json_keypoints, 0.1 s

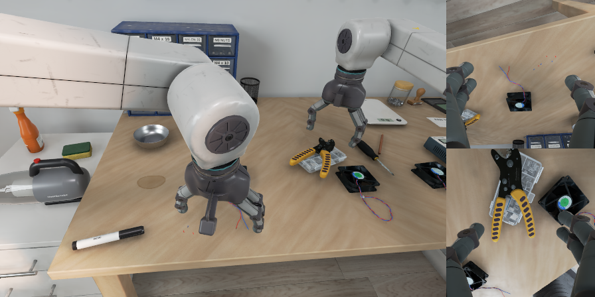R 826 -369 129, 7 -9 -99, -68 -73 2, 96, tips 0 -57 145, 12 56 147, -12 56 147. L 590 -49 118, 23 -8 -97, 29 96 -1, 119, tips 0 68 145, 12 -68 146, -12 -67 147. Camera 313 -11 465, 80 -11 -59, -10 -99 4
{"right": {"points": [818.0, -357.6, 248.4, 865.6, -326.2, 128.0, 786.4, -411.0, 130.4], "thumb": [0.0, -57.2, 145.5], "index": [11.5, 55.7, 146.8], "middle": [-11.5, 56.2, 146.7]}, "left": {"points": [562.1, -39.0, 234.5, 610.2, 17.1, 117.3, 569.7, -115.4, 119.2], "thumb": [0.0, 68.2, 145.4], "index": [11.5, -67.6, 146.4], "middle": [-11.5, -67.5, 146.6]}}

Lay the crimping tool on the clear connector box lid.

{"right": {"points": [797.3, -355.3, 262.4, 844.7, -323.3, 141.8, 764.9, -408.7, 144.4], "thumb": [0.0, -57.8, 145.3], "index": [11.5, 56.2, 146.8], "middle": [-11.5, 56.7, 146.5]}, "left": {"points": [561.5, -39.6, 234.9, 609.7, 16.5, 117.7, 569.2, -116.0, 119.5], "thumb": [0.0, 68.3, 145.4], "index": [11.5, -67.2, 146.5], "middle": [-11.5, -67.4, 146.7]}}
